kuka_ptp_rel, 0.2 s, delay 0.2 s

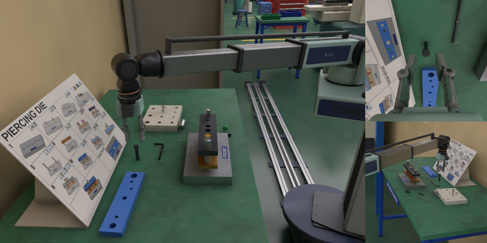R joints -49 95 237 238 0 -95 119, 662 702 93, 0 0 -100, -94 -35 0, 33. Torso joints 614. Base. Camera 175 1352 556, 39 -80 -46, -91 -42 -4

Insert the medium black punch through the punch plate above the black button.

PTP_REL {A1 0.02, A2 -0.90, A3 -0.3, A4 -0.3, A5 0.01, A6 0.87, A7 -0.03}
GRIP(29.9)
